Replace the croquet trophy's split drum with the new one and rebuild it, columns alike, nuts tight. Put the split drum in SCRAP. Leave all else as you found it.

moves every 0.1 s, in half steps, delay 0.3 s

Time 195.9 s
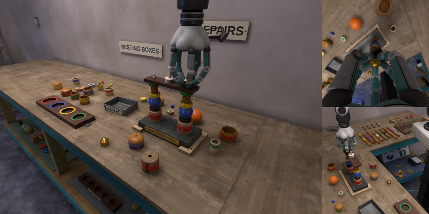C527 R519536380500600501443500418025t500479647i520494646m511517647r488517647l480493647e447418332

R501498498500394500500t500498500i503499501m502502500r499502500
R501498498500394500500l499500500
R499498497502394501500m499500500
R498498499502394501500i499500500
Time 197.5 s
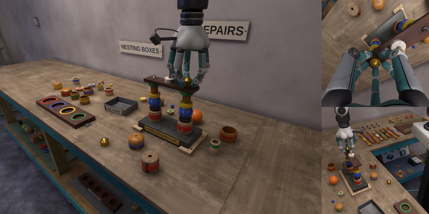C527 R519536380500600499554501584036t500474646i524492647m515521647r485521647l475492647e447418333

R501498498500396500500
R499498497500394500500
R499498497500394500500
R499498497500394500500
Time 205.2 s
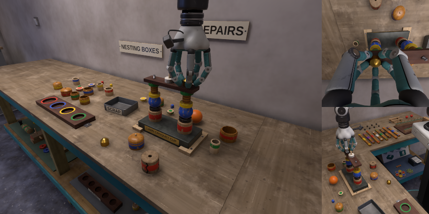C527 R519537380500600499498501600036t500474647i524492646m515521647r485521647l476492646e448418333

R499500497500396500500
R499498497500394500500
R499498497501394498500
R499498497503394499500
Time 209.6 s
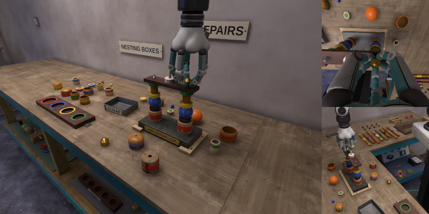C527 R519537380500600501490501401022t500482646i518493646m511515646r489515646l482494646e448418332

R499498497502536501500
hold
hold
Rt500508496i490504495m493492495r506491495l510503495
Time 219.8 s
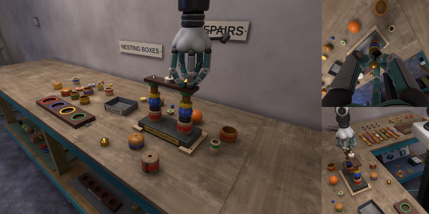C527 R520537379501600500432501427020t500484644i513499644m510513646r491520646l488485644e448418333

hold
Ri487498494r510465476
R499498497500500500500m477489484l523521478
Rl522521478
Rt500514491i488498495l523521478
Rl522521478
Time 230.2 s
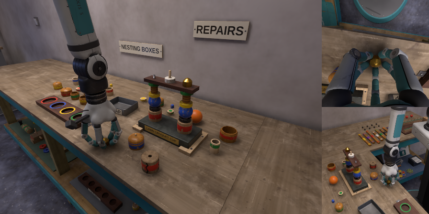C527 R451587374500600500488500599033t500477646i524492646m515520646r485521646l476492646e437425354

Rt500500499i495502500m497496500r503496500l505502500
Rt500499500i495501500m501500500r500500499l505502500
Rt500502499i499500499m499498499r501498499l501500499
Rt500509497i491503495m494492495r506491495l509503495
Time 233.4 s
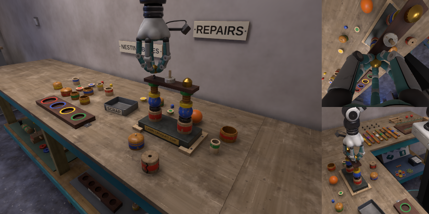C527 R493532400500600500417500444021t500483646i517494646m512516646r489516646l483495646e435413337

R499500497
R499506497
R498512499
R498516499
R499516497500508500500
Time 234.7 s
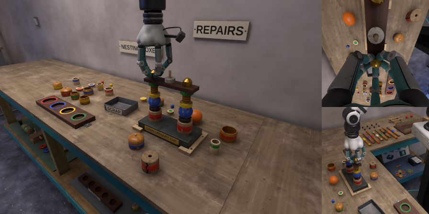C527 R493536400500600500401500512021t500483646i517494646m512516646r489516646l483495646e436415339

R498500495500606500500
R498500495500606500500
R498500495500606500500
R495500496500606500500
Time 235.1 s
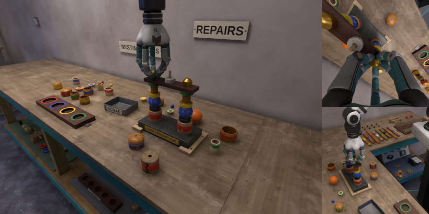C527 R493536400501600500439500579021t500483646i517494646m512516646r489516646l483495646e436414339

R497500497500606500500
R497500497500606500500
R497500497500608500500
R497500497500608500500
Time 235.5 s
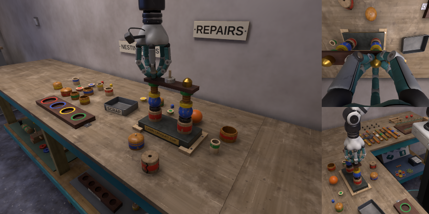C527 R493536400501600499514500599021t500483646i517494646m512516646r489516646l483495646e436414339

R496500498500606500500
R496500498500606500500
R498500499500606500500
R498500499500606500500
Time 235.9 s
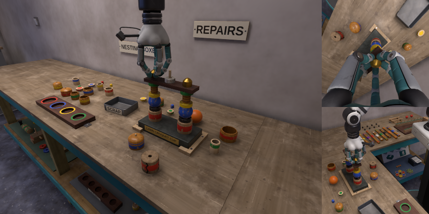C527 R493536400500600499581500558021t500483646i517494646m512516646r489516646l483495646e436415339

R498500499500606500500
R499500497501606498500
R499500497501606498500
R501500498502606501500
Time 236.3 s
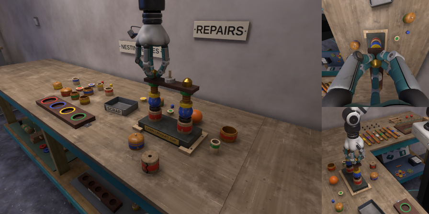C527 R492536400500600499599500483021t500483646i517494646m512516646r489516646l483495646e436415339

R501500498502606501500
R501500498500606500500i482507490r514479484l518504490
R501500498500606500500
R501500498501606498500
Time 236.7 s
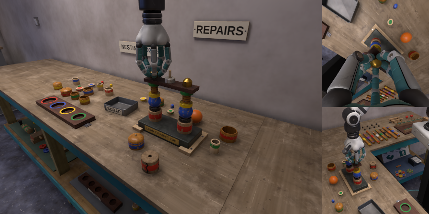C527 R493536400500600500557500418021t500483646i518494646m512516646r489516646l483495646e436415339

R502500496501606498500
R502500496500580500500
R502500496500536500500
R499500497500508500500
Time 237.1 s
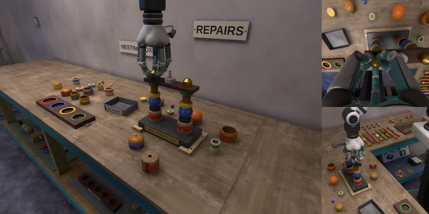C527 R493536400500600500481500402021t500483646i518494646m512516646r489516646l483495646e436415339

hold
R499498497500500500500
hold
hold
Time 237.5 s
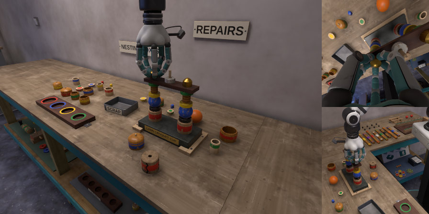C527 R493536400500600500447500415021t500483646i518494646m512516646r489516646l483495646e436415339

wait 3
Rt500518489m485482486
hold
hold
R499500497t500512494i488505494m490488492r509486491l512503495
R500502496500498500500t500503499i497501499m498497499r502496499l503501499
R500502496500496500500t500499500i501500500m500501500r500501500l499500500
R502502496500490500500
R501502498500454500500t500500499m500500499r500501499
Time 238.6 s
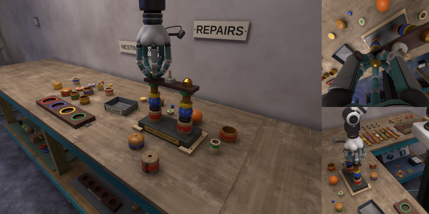C527 R493536400500600500447500415022t500483646i518494646m512516646r489516646l483494646e436415339

R499502497499416502500t500499499i501500499m501500499l499500499
R500500496499398502500t500496499i503498499m503502499r498502499l497499499
R500498496502394501500t500493500i506497500m504504500r497504500l494498500
R500496496502394501500t500493500i505498500r496505500l494498500
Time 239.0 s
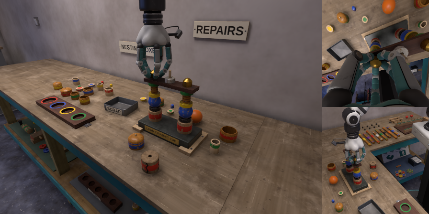C527 R493537400500600500470500405026t500481647i520494647m513518646r487518646l481494647e436415339

R499496497500394500500t500497501i502499501m501502501r498503501l496499501
R501498498500394500500m499500500r500500501l499500500
R501498498500394500500
R500498496500396500500m499499500l501500500
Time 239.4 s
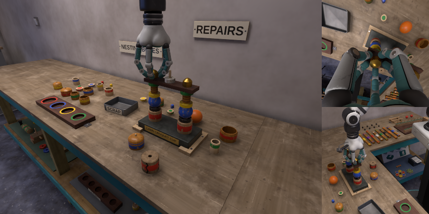C527 R493537400500600500546500411037t500474646i525492646m516521646r484521646l476492646e436415339

R499496497500394500500
R499496497499394502500
R499498497499394502500
R500500496500394500500
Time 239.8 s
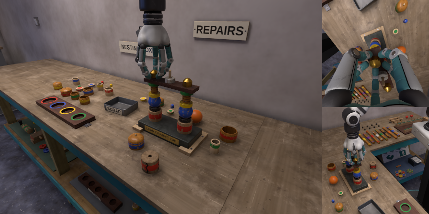C527 R493537400500600499596500471036t500474647i524492647m515521646r485521647l476492646e436415339

R500498496500394500500
R499496497500394500500
R499498497500396500500
R500498496500396500500
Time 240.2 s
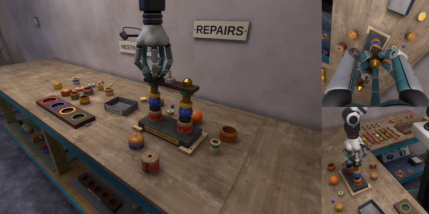C527 R493537400500600499588500548035t500474647i524492647m515521646r485521647l476492646e436415339

R502498496499394502500
R502498496499394502500
R499498497500394500500
R499498497500394500500
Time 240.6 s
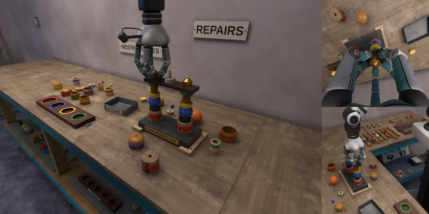C527 R493536400501600499527501596035t500474647i524492647m515521646r485521647l476492646e436415339

R499498497500394500500
R500498496500394500500
R500498496500394500500
R500498496500394500500
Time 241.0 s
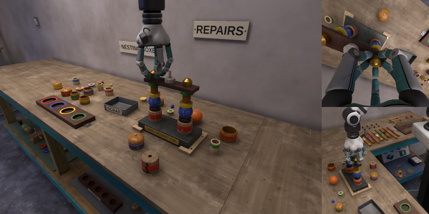C527 R493536400501600499450501587035t500474647i524492647m515521646r485521647l476492646e436415339

R499498497500396500500
R499496497500396500500
R499496497499394502500
R500498496499394502500
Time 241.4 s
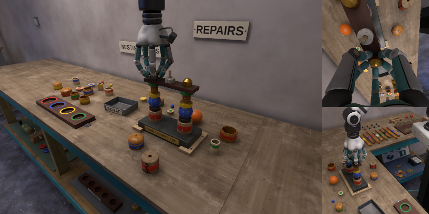C527 R493536400501600500403501525035t500474647i524492647m515521646r485521647l476492646e436415339

R500498496502422501500
R499498497502464501500
hold
hold
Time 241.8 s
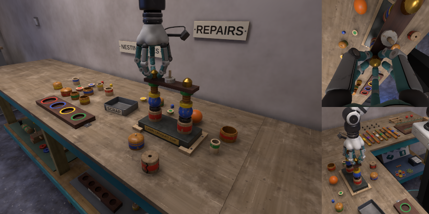C527 R493536400500600500413500451035t500474647i524492647m515521646r485521647l476492646e436415339

Rt500501500i499501500r501499500
R500498496500502500500t500505500i496502500m498497500r503496500l503501500
R500498496500504500500t500506500i495502500m497496500r503495500l504502500
R499498497501506498500t500506499i495502499r504495499l504502500
R499498497501512498500t500506499i494502499m497496500r504495499l505502500
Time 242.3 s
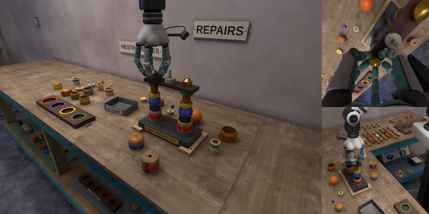C527 R493536400500600500417500444034t500475647i524492647m515521646r485520647l476492646e436415339

R499498497500546500500t500500499i495502500m497496500r504495500l505501500
R499498497500584500500i499500500m497496500r500499500l505501500
R499500497500602500500t500504498i496502497m498497498r502496497l503501498
R500500496500606500500t500509497i490504494m494493495r506491494l509503495
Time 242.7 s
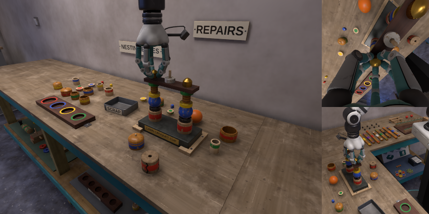C527 R493536400501600500412501452024t500480647i519494647m512517647r489516647l481494647e436414339

R502500496500606500500t500513494i485506491m491489491r509487491l514504491
R499498497500606500500i485506491r509486491l515504491
R499498497500606500500m491488492
R499498497501606498500l514504492
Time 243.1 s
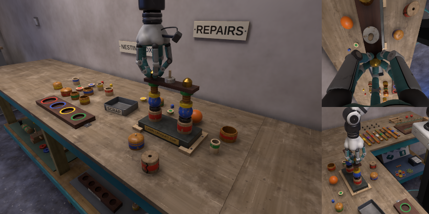C527 R493536400501600500403501525022t500481647i518493646m511515647r489516647l482494647e436414339

R499498497501606498500i486505492
R499498497502604501500
R499498497502604501500
R499498497500606500500
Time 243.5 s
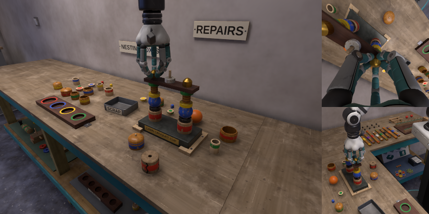C527 R493536400501600499450501587021t500481646i518494646m511515646r489515647l482495646e436415339

R499498497500606500500
R499498497500606500500
R499498497500606500500
R499498497500606500500
